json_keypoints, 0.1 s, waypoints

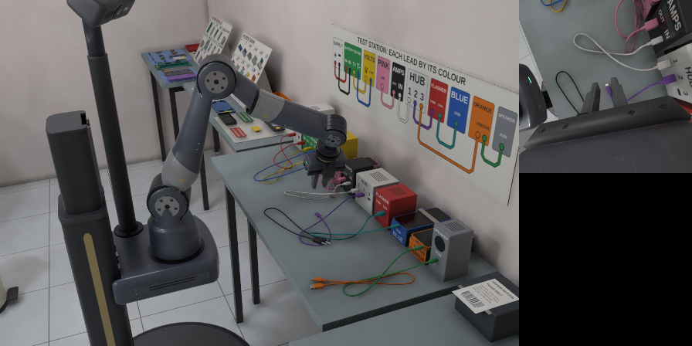R 498 -31 903, 2 42 -91, 100 -7 -1, 23. Base. Camera -89 -1303 1638, 27 85 -45, 95 -32 -4
{"arm": {"points": [496.2, -81.9, 1011.9, 477.0, -29.6, 903.5, 519.7, -32.4, 903.0]}, "base": [0.0, 0.0, 0.000]}

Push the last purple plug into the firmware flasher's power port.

{"arm": {"points": [490.9, -103.1, 971.1, 467.0, -53.1, 862.6, 509.7, -52.6, 861.8]}}
